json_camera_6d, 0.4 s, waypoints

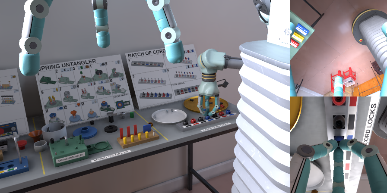R 277 71 1243, 5 94 34, -10 35 -93, 5, tips 0 -11 147, 9 5 147, -10 5 147. L -46 -54 317, 5 94 34, -15 -33 93, 142, tips 0 82 147, 71 -41 147, -71 -41 147. Base. Camera 553, -5 -94 -34
{"right": {"position": [0.277, 0.071, 1.243], "rotation": [0.994, -0.013, -0.110, -0.098, 0.348, -0.932], "gripper": 0.005, "thumb": [0.000, -0.011, 0.147], "index": [0.009, 0.005, 0.147], "middle": [-0.010, 0.005, 0.147]}, "left": {"position": [-0.046, -0.054, 0.317], "rotation": [-0.988, 0.098, -0.120, -0.146, -0.335, 0.931], "gripper": 0.142, "thumb": [0.000, 0.082, 0.147], "index": [0.071, -0.041, 0.147], "middle": [-0.071, -0.041, 0.147]}, "base": [0.000, 0.000, 0.000]}

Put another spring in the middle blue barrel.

{"right": {"position": [0.277, 0.071, 1.243], "rotation": [0.994, -0.014, -0.110, -0.098, 0.348, -0.932], "gripper": 0.012, "thumb": [0.000, -0.014, 0.147], "index": [0.012, 0.006, 0.147], "middle": [-0.013, 0.007, 0.147]}, "left": {"position": [-0.047, -0.054, 0.318], "rotation": [-0.988, 0.098, -0.120, -0.146, -0.335, 0.931], "gripper": 0.142, "thumb": [0.000, 0.082, 0.147], "index": [0.071, -0.041, 0.147], "middle": [-0.071, -0.041, 0.147]}, "base": [0.000, 0.000, 0.001]}
